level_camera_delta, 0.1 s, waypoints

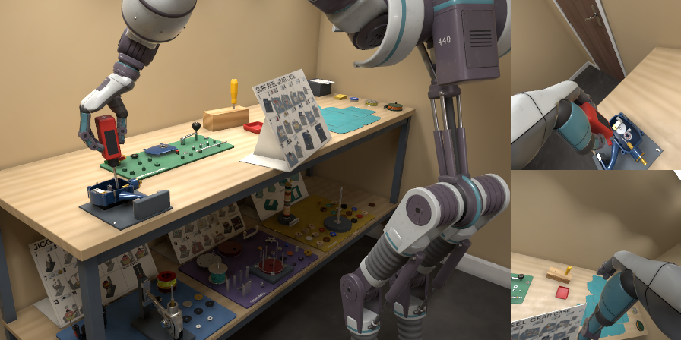R 165 18 1769, 0 100 0, -43 0 90, 119, tips 21 -14 152, 30 130 154, 6 130 155. L -359 389 1155, 11 99 6, 81 -12 57, 36, tips 21 -29 153, 29 -84 154, 5 -85 154. Base. Camera 584, 1 37 93, 100 -3 0

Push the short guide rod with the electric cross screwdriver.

R500500500500500500500t500500500 L499495502500500500486t502467490i500522493m501514495 B500500500
